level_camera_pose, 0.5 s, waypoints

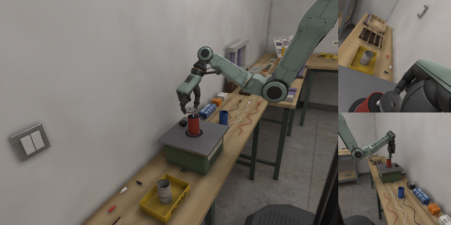R 59 449 930, 0 100 0, -83 0 -56, 28, tips 19 24 148, 19 89 150, 8 54 76, -13 51 68. Camera 1507, -4 44 90, 100 9 0
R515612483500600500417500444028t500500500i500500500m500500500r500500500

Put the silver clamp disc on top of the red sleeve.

R518612478500600500417500444013t501518496i502482496r500500499
